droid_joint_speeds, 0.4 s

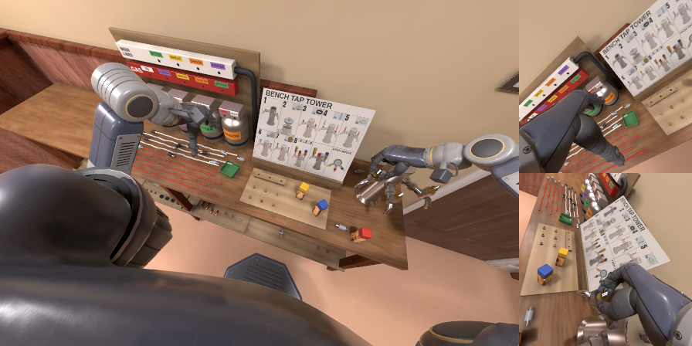R joints 62 85 -96 83 114 -55 -44, 520 -247 1018, -4 5 -100, 57 82 2, 12, tips 15 33 124, 25 60 126, 6 59 125, -10 43 56, -22 42 51. L joints 74 58 -50 130 60 -108 27, 382 295 1131, 0 0 -100, -100 0 0, 96, tips 15 12 123, 21 -106 124, 4 -106 125, -13 -107 122, -28 -104 102. Torso joints 659. Base. Camera 98 23 1506, 50 18 -85, 33 -94 0

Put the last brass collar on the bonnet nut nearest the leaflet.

[0.00, 0.00, 0.00, 0.00, 0.00, 0.00, 0.00, 0.70, 0.000, -0.020, 0.000, 0.000, 0.021, 0.000, 0.000, 0.018, 0.000, 0.001, -0.006, 0.011, -0.002, -0.001, 0.007, 0.00, 0.00, 0.00, 0.00, 0.00, 0.00, 0.00, 0.00, 0.000, 0.000, 0.000, 0.000, 0.000, 0.000, 0.000, 0.000, 0.000, 0.000, 0.000, 0.000, 0.000, 0.000, 0.000, 0.000, 0.000, 0.000, 0.000]
